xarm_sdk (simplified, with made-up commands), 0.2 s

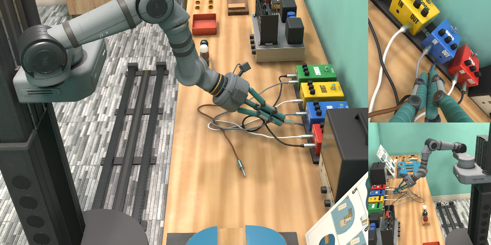R 670 -27 44, 82 -1 -57, 57 -2 82, 6. Base. Camera 497 -1173 884, -7 80 -59, 100 4 -6
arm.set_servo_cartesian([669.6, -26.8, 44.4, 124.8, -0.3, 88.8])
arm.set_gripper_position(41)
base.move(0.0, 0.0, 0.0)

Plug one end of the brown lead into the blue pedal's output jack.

arm.set_servo_cartesian([670.4, -27.7, 43.0, 124.7, -0.3, 88.6])
arm.set_gripper_position(0)
